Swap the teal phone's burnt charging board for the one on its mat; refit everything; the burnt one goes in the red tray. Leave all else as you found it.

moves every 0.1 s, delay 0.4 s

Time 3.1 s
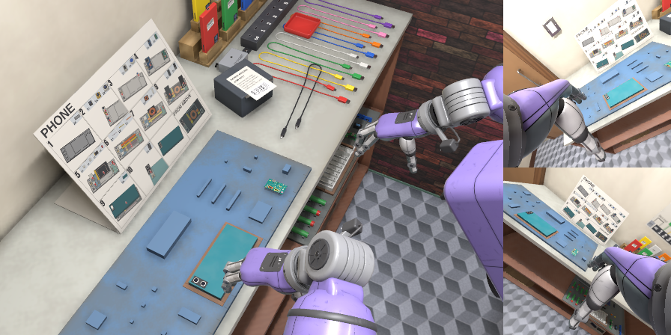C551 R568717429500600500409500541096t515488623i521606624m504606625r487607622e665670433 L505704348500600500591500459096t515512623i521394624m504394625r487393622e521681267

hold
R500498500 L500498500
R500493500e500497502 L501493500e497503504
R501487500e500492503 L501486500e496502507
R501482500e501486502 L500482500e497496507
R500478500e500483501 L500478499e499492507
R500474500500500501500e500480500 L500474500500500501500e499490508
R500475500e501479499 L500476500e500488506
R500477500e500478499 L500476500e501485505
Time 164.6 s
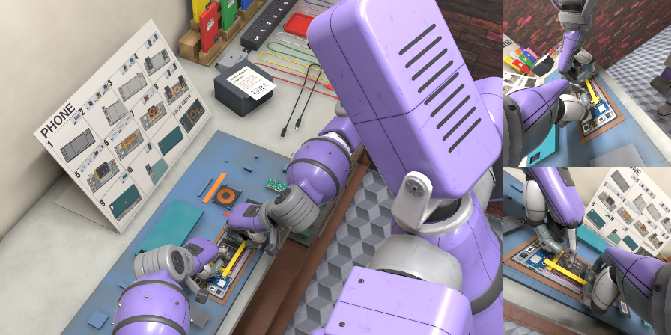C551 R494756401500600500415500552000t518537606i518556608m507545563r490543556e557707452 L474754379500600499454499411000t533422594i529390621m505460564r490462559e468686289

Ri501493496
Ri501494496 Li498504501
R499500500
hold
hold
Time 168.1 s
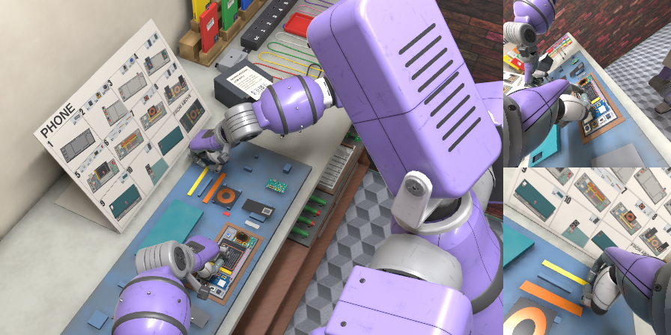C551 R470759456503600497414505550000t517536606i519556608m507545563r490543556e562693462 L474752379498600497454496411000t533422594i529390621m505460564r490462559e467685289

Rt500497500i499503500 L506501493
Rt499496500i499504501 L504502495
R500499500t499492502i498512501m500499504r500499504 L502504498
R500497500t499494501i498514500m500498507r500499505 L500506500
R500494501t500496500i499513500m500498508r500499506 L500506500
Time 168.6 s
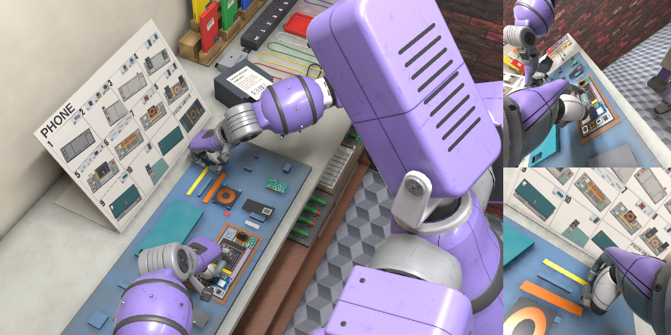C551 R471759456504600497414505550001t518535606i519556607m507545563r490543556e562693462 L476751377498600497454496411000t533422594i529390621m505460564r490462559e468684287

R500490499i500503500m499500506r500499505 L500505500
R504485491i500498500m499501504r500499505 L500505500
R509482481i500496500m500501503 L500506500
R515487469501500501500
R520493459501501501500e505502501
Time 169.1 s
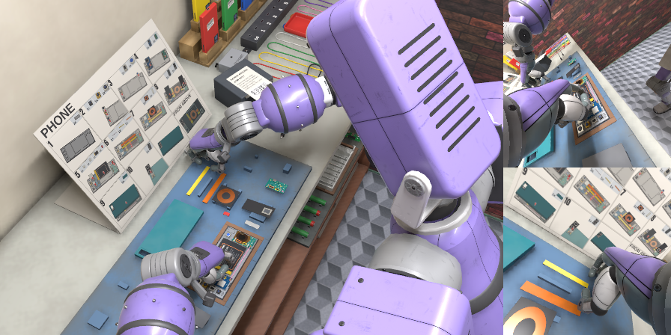C551 R471758456504600496414505550014t517527607i517570607m507543569r490542561e562692463 L477753376498600497454496411000t533422594i529390621m505460564r490462559e468685287

R523497454501501501500e502505499
R522499454501501501500e498509496 Li499501500
R522501453501501501500e495513493
R522501454501501501500e491514491 Li499501501
R522501454501501501500
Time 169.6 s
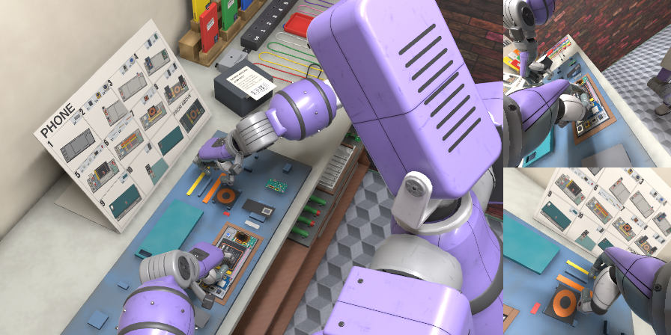C551 R478750440502600498414503551013t518527606i517567608m507544574r490541566e565691464 L477754376499600499454498411000t533422594i529390621m505460564r490462559e468686286

R522501454501501501500 Li499501501
R519502460
R516504467501500500500
R511505476
R507505486500500500500e493506492
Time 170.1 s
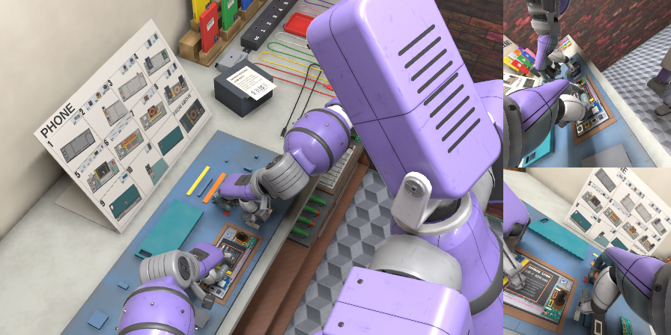C551 R491750414498600500415499553013t518527606i517567608m507544574r490541566e562699460 L477754376499600499454499411000t533422594i529390622m505460564r490462559e468686286

R503503494
R500501499500500500500
hold
hold
hold
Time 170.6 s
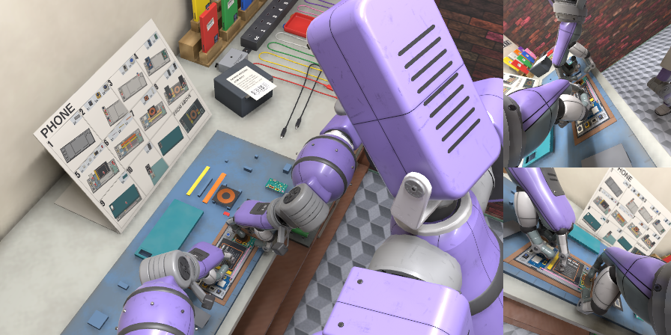C551 R497752400498600501415497553013t518527606i517567608m507544574r490541566e557707453 L477754376499600499454499411000t533422594i529390621m505460564r490462559e468686286

R500506500t500503500i501495500
R500511500
R500511500t500503500i501495500
R500510500t500503500i500496500 Li499501500
R499507500
R499505500t500503500
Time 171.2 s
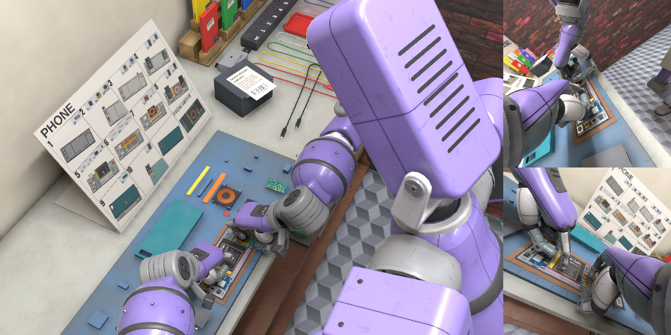C551 R497754400498600501415497553011t518528606i518565608m507544574r490541566e557707452 L477754376499600499454499411000t533422594i529390621m505460564r490462559e468686286

R500504501
Rt500500499i500497499
Rt501502498i501495498m500500497r500500497
Rt501504498i501494498
R500502500m500500497r500500497
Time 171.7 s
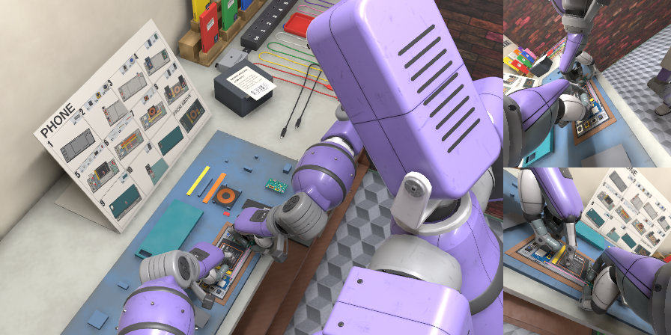C551 R497758400498600501415497553004t518533607i518560607m507544574r490541566e558709451 L477754376499600499454499411000t533422594i529390621m505460564r490462559e468686286

Rt499500501i499505502m500500502r500500503 Li499502501
Rt499497502i499501503m499500503
Ri500499503
Rr500500501
Ri500497501m500500501
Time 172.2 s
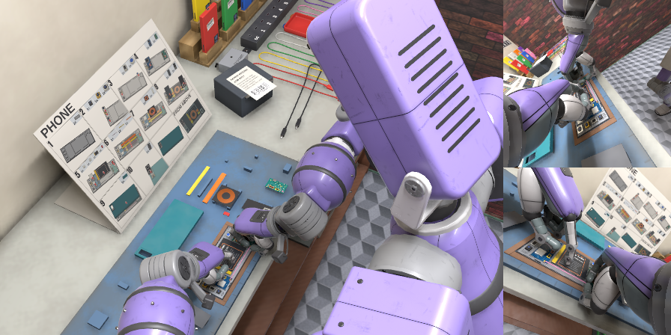C551 R497758400498600501415497553000t518536604i519554605m507544571r490541563e558709451 L477754376499600499454499411000t533422594i529390621m505460564r490462559e468686286

Rt500501500i500501501
Rt500505498i500497499m500500499r500500499
Rt501510495i501493496m500500497r500500497
Rt502515492i503488493
Rm500500497r500500497
Rt502513494i503488493m500500497r500500497
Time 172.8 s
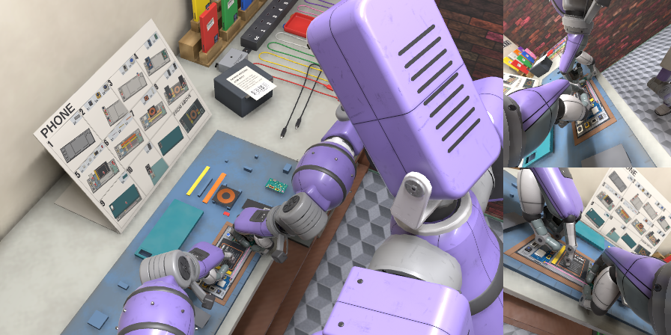C551 R497758400497600501415497553000t517534607i519554607m506543574r490541566e558709451 L477754376499600499454499411000t533422594i529390621m505460564r490462559e468686286

R501502500t502513493i503487492m500500497 Li499501501
Rm500500497r500500497
Rm500500497r500500497
hold
Rm500500497r500501497
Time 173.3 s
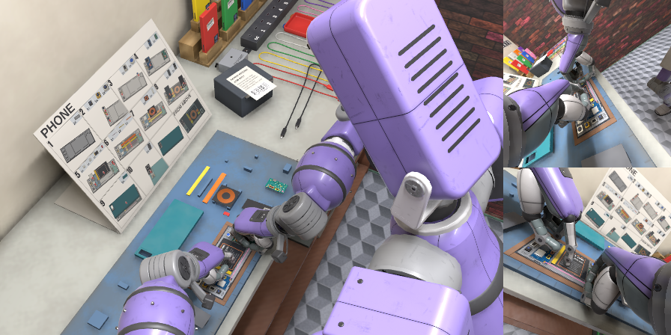C551 R497758400497600501415497553000t518539605i519553607m506543569r490541562e558709451 L477754376499600499454499411000t533422594i529390621m505460564r490462559e468686286

R501502500
R501501500
Rm500501498r500501499
R501500500
hold
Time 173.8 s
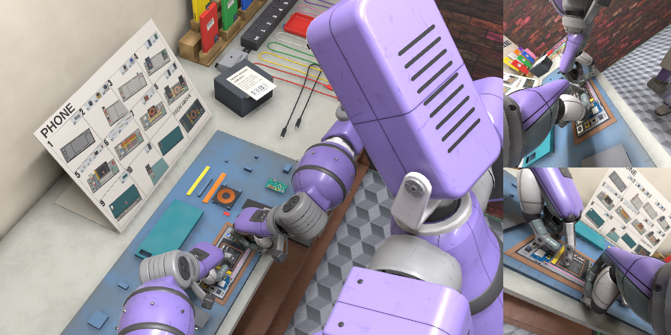C551 R497758400497600501415497553000t518539605i519553607m506543565r490541558e558709451 L477754376499600499454499411000t533422594i529390622m505460564r490462559e468686286

hold
hold
Rt501515492i502488494m500501500r500501499
hold
hold
R500499501
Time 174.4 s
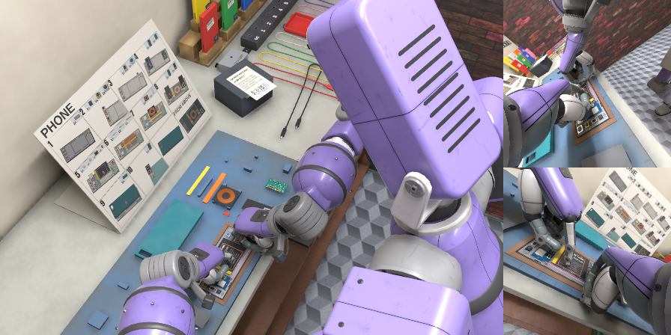C551 R497758400498600501415497553000t518539606i520550605m506544563r490542556e558709451 L477754376499600499454499411000t533422594i529390622m505460564r490462559e468686286

R500498501t501513492i502490494
R499494500t501511493i502491494 Li499501500
R499490500t501509495i501493495
R500491500i501494496
R500494501t501508496
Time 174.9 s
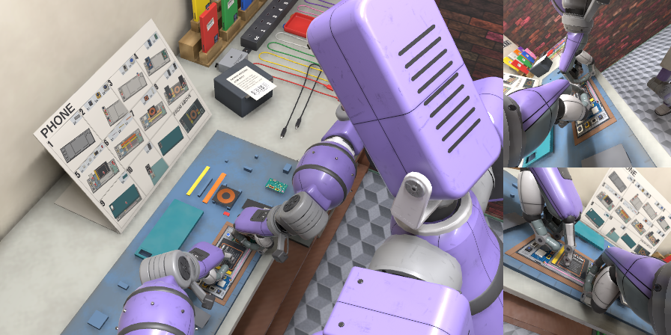C551 R497757400498600501415497553000t518539607i520549606m506545563r490543555e558709452 L477754376499600499454499411000t533422594i529390622m505460564r490462559e468686286

R499496501
Rt501507496i498495497
R500500500
Rt501502499i498499499m500500499
Rt501501499i501499499m500499501r500499502
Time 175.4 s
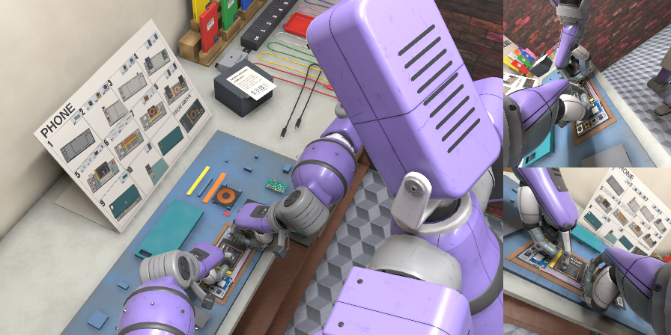C551 R497753400498600501415497553000t517541606i522549607m506545563r490543555e557708452 L477754376499600499454499411000t533422594i529390621m505460564r490462559e468686286

Rm500499503r500499503
Rm500500502r500499503
R500501500t500500499i500502500m500499505r500499504
Rt500496500i499507501m500500506r500499505 Li499502501
R500502500t500494500i499510501m500500506r500498507
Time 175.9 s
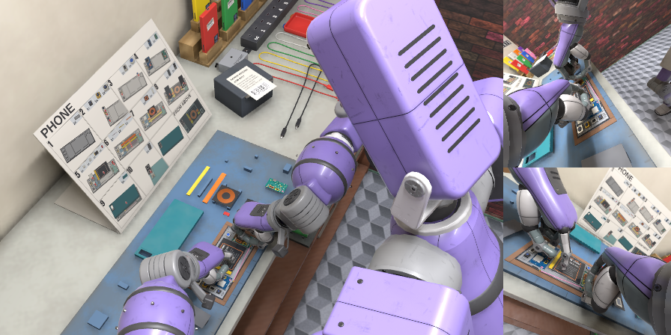C551 R497753400498600501415497553000t517540606i519551607m506545562r490543556e557708452 L477754376499600499454499411000t533422594i529390621m505460564r490462559e468686286

Ri498508501m500500506r500499505e498498500
Ri499504500r500499503
hold
Rm500500501
hold
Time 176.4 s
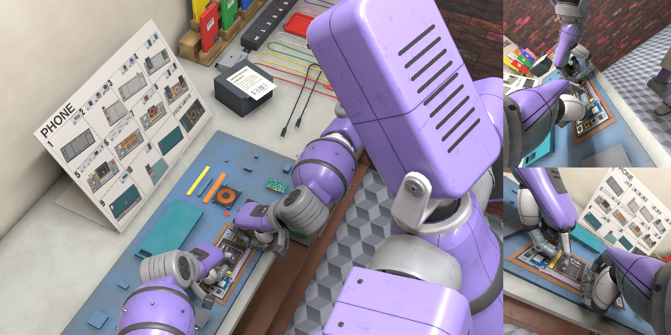C551 R497753400498600501415497553000t517536606i519557608m506544570r490541563e557708452 L477754376499600499454499411000t533422594i529390621m505460564r490462559e468686286

hold
R500504501500495500500t500501500
R500507501500492500500
R500508501500494500500
R499508501
R499507501
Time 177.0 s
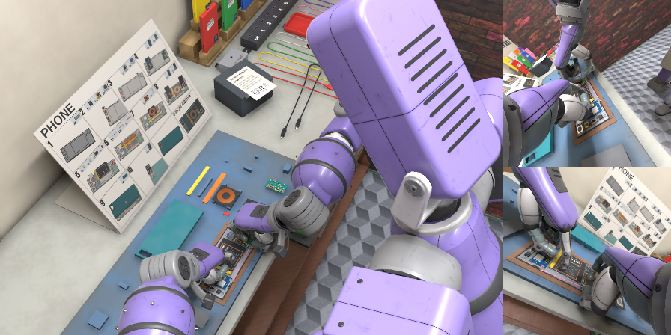C551 R497754400498600501415497552004t517533606i518561608m506544574r490540566e557707452 L477754376499600499454499411000t533422594i529390621m505460564r490462559e468686286

R500506500
R500504500
R500503500
hold
Ri499500501
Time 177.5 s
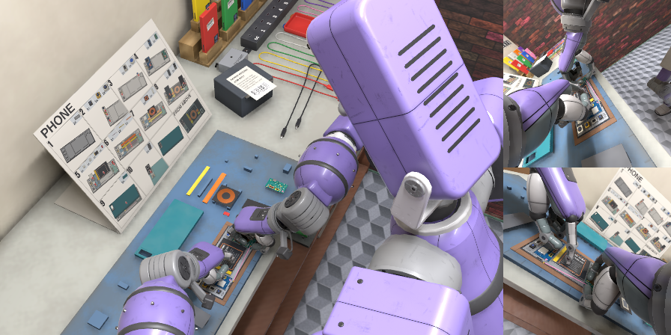C551 R497757400498600501411497546003t517534606i518561608m506544574r490540566e559707453 L477754376499600499454499411000t533422594i529390621m505460564r490462559e468686286

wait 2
Rt500504500i500497501
hold
Ri500497501
R501503500t500498500i500496501
R501503500i500496500
Ri500496500
Ri500496501
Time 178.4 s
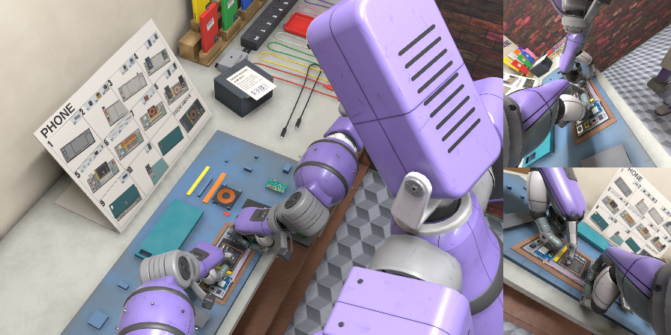C551 R497758400497600501411497546000t517536607i518558607m506544574r490540566e559707453 L477754376499600499454499411000t533422594i529390621m505460564r490462559e468686286

Ri500496501
Rt501501499i500501500
Rt501508496i501496497m500500499r500500499
Rt502514493i502491494m500500497r500500497
Rt502516492i503487493
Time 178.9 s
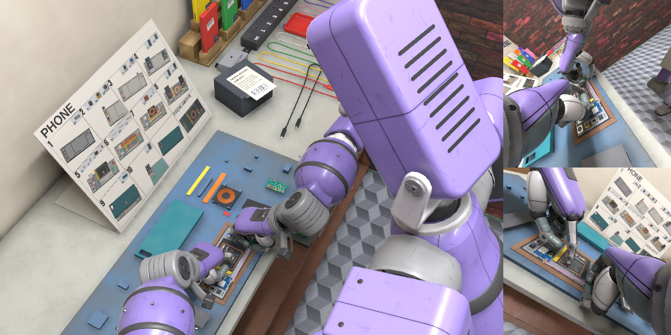C551 R497758400497600501411497546000t517534607i519554607m506544574r490540566e559707453 L477754376499600499454499411000t533422594i529390621m505460564r490462559e468686286

Rt502513493i502490494m500500497r500500497
Rt502514493i502489494m500500497r500500497
R500501500t502514492i502489493m500500497
R500500500m500500497r500500497
R500499500
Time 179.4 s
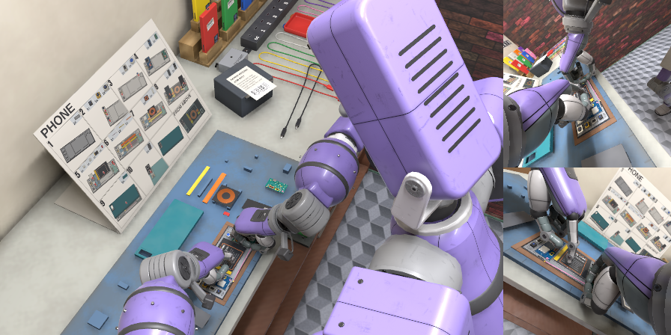C551 R497758400497600501411497546000t518537605i519552606m507544571r490540563e560707453 L477754376499600499454499411000t533422594i529390621m505460564r490462559e468686286

Rm500500497r500501497
Rt502513493i502489494m500500497
R499499501m500500497r500501498
Rt502513493m500501498r500501499
Rt502514492i503488493m500501498r500501499
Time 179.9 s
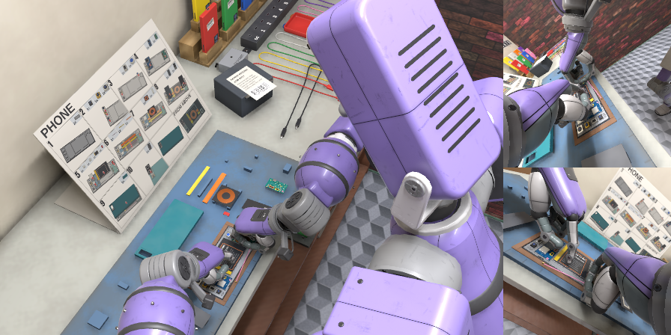C551 R498758400498600501411497546000t518540605i520550605m507544567r490540559e559707453 L477754376499600499454499411000t533422594i529390621m505460564r490462559e468686286

Rt502515491i503488492r500501499
Rr500501499
hold
hold
L500500500500500500500
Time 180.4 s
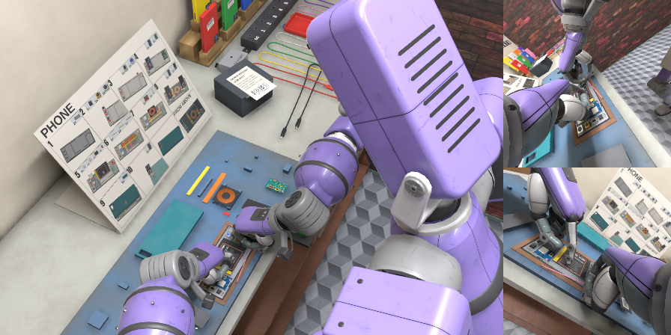C551 R497757400498600501411497546000t518540605i520550606m507545563r490542557e559707453 L477754376499600499454499411000t533422594i529390621m505460564r490462559e468686286

hold
hold
hold
Li500499500
hold
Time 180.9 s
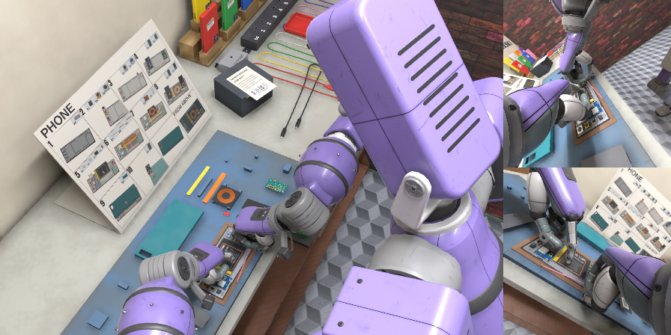C551 R497757400498600501411497546000t518540606i520550606m507545563r490543556e559707453 L477754377500600500454500411000t533422594i528391622m505460564r490462559e469686286

R500500500
R500499500
R500498500
R500497500 Li501499499
R500495500
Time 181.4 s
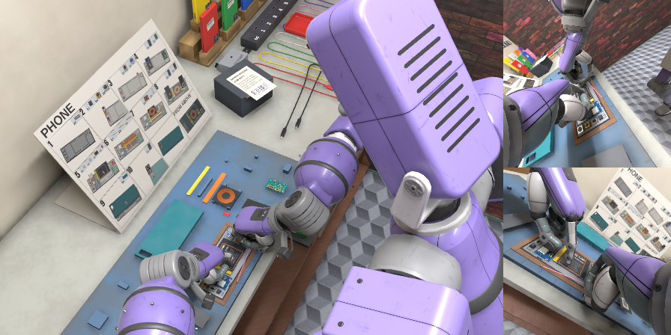C551 R497757400498600501411497546000t518540606i520550606m507545563r490543556e559707453 L477754376499600499454499411000t533422594i528390622m505460564r490462559e468686286

R500494500
R500494500
R500494500
R500496500t502513493i502490494m500501498r499501499
Rt501507496i501495497m500501497r500501498 Li500501500
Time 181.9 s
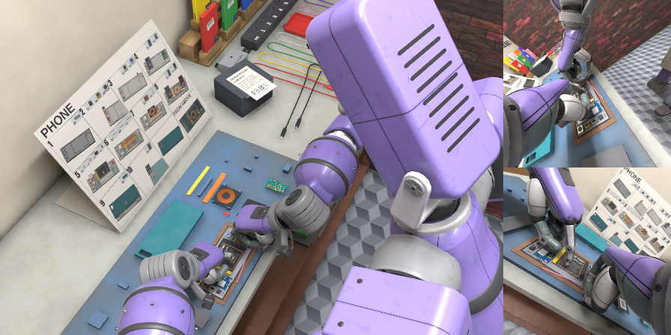C551 R497756400498600501411497546000t518540606i520550606m507545563r490543556e559707454 L477754376499600499454499411000t533422594i529390621m505460564r490462559e468686286

Rt500502499i500499500r500501498
Rt500500499i500501500m500500501r500500501 Li500501501
Rm500499504r500499503 Li500501501
Rm500498506r500498504
Rm500499505r500498504
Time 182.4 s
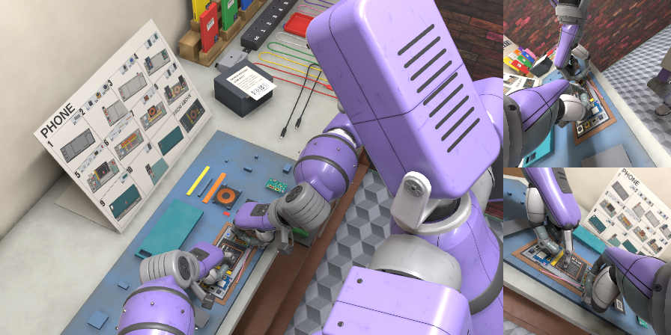C551 R497753400498600501411497546000t517540606i519550607m507546561r490544554e559706454 L477754377499600499454499411000t533422594i529390621m505460564r490462559e468686286

hold
Rm500500502r500500502
R500500503500498500500t500500499i500501500m500500502r500500502 L500499500
R501499507500496500500t500498500i499505501r500499504 L500497500
R502499508500496500500t500495500i499508501m500500502r500499505 L506496499
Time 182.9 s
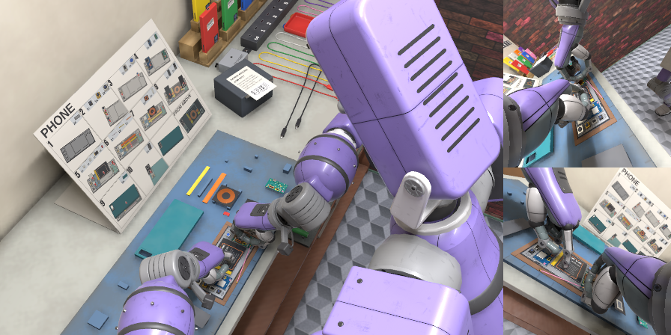C551 R497753400498600501411497546000t517539606i519551607m507544566r490542559e559706454 L477754377499600499454499411000t533422594i529390622m505460564r490462559e468686286

R502500506500497500500t500495501i499508501m500500502r500499505 L514496496498500501500i500499500
R501500503t500497501 L515497495
Rm499500505 L511499497499500501500
Ri499500500 L506500499
Ri500499500
